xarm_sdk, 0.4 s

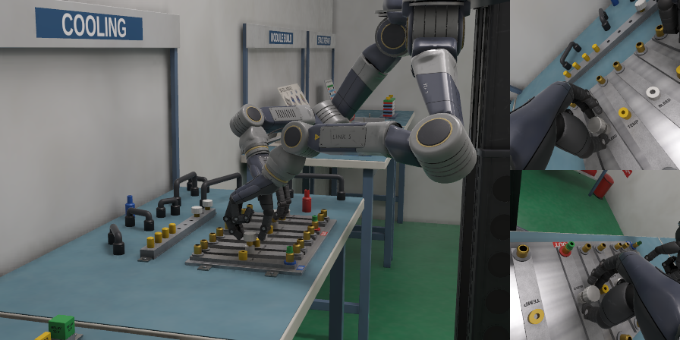R 396 -6 55, 0 -1 -100, -51 86 -1, 31, tips 15 24 124, 24 69 125, 7 70 126, -10 41 66, -21 39 60. L 443 194 57, 0 -1 -100, -95 30 -1, 31, tips 15 -24 124, 24 -70 126, 6 -70 125, -10 -40 66, -21 -39 60. Base. Camera 379 1584 440, 4 -98 -18, -100 -4 0
right.set_servo_cartesian([395.9, -6.3, 54.8, -179.6, 0.0, -149.2])
right.set_gripper_position(274)
right.move_thumb(14.8, 23.7, 124.1)
right.move_index(24.2, 69.3, 125.1)
right.move_middle(6.6, 69.9, 125.5)
right.move_ring(-10.0, 40.6, 65.7)
right.move_little(-21.1, 38.8, 59.6)
left.set_servo_cartesian([442.6, 193.5, 56.6, -179.6, -0.3, -107.6])
left.set_gripper_position(278)
left.move_thumb(15.1, -23.6, 124.4)
left.move_index(23.8, -69.9, 125.5)
left.move_middle(6.4, -70.0, 125.1)
left.move_ring(-9.8, -40.2, 66.1)
left.move_little(-21.4, -38.8, 59.7)
base.move(0.0, 0.0, 0.0)

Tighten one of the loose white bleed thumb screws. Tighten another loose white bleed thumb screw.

right.set_servo_cartesian([396.9, -7.4, 55.9, -180.2, 0.0, -122.1])
right.move_thumb(14.8, 23.9, 124.1)
right.move_index(24.1, 69.0, 125.1)
right.move_ring(-10.1, 40.6, 65.6)
right.move_little(-20.8, 38.7, 59.7)
left.set_servo_cartesian([444.7, 194.8, 56.8, -179.6, 0.1, -79.7])
left.set_gripper_position(279)
left.move_thumb(15.7, -23.4, 124.4)
left.move_index(23.7, -70.3, 125.6)
left.move_middle(6.4, -69.9, 125.0)
left.move_ring(-9.8, -40.3, 66.1)
left.move_little(-21.2, -38.8, 59.8)
base.move(0.2, 0.0, 0.0)
